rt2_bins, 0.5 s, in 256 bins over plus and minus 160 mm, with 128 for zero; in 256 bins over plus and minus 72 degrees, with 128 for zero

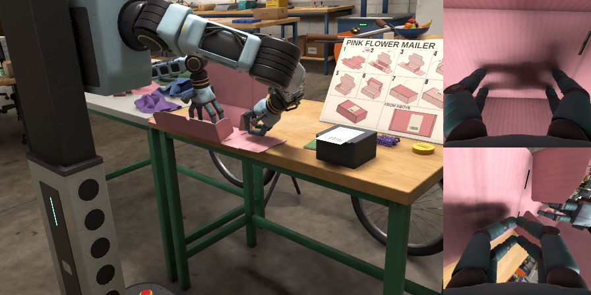R 447 -168 857, 15 77 -63, -18 64 75, 0, tips 18 -8 130, 19 5 130, -19 6 130, -19 -7 131. L 447 41 836, 10 -2 -99, 4 100 -1, 105, tips 18 64 130, 19 -57 131, -19 -60 132, -19 60 132. Base. Camera -555 -1031 1282, 66 67 -35, 69 -72 -7

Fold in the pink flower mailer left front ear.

0 129 128 128 128 128 128 250 128 122 129 128 137 130 128 138 130 128 119 130 128 128 129 128 128 128 22 128 128 128 128 128 128 128 128 128 128 128 128 128 128 128
